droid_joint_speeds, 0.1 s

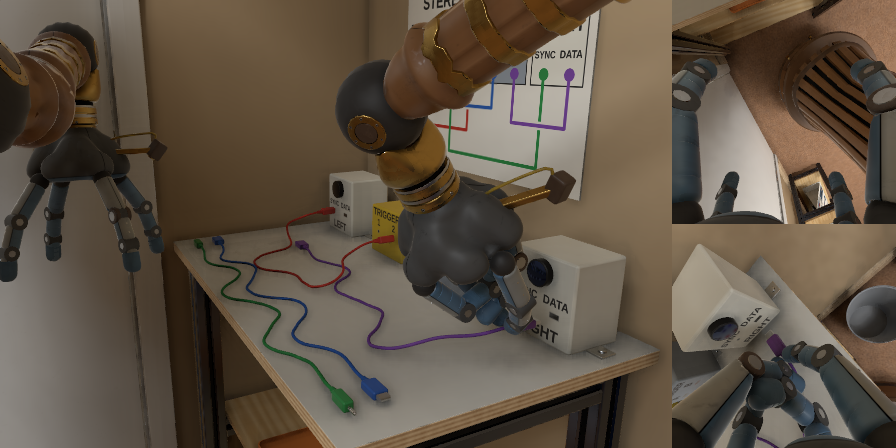R joints 52 79 -140 125 13 -75 -57, 554 -276 856, 54 -18 -82, -78 26 -57, 0, tips 0 19 149, 10 0 178, 0 -24 110, -11 0 179. L joints 89 -45 -45 137 -29 -109 36, 313 247 861, -7 -15 -99, 11 -98 14, 195, tips 0 110 179, 110 0 179, 0 -110 179, -110 0 179. Torso joints 464. Base. Camera 1 -575 1127, 68 69 -26, 71 -70 0

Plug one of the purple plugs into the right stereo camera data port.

[-0.01, 0.04, 0.05, -0.11, 0.07, 0.12, -0.05, 1.00, 0.000, 0.000, 0.000, 0.000, 0.000, 0.000, 0.000, 0.000, 0.000, 0.000, 0.000, 0.000, 0.00, 0.00, 0.00, 0.00, 0.00, 0.00, 0.00, 0.00, 0.000, 0.000, 0.000, 0.000, 0.000, 0.000, 0.000, 0.000, 0.000, 0.000, 0.000, 0.000, 0.000, 0.000, 0.000, 0.00]
